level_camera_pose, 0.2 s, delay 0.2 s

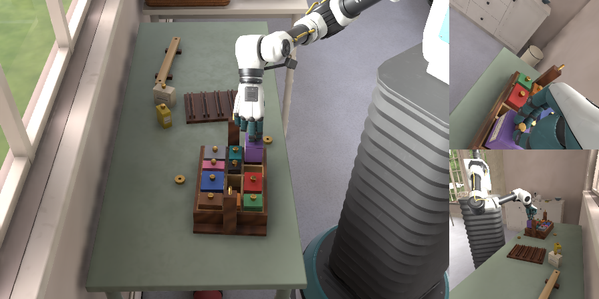R 80 887 964, 0 100 -5, -5 -5 -100, 7, tips 15 35 124, 24 57 125, 6 58 125, -10 42 58, -22 41 53. Base. Camera 1030, 0 70 71, 100 0 0
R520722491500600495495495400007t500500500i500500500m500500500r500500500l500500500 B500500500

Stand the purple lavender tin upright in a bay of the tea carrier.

R520723491500600495492495400000t501507498i500497499m500497499
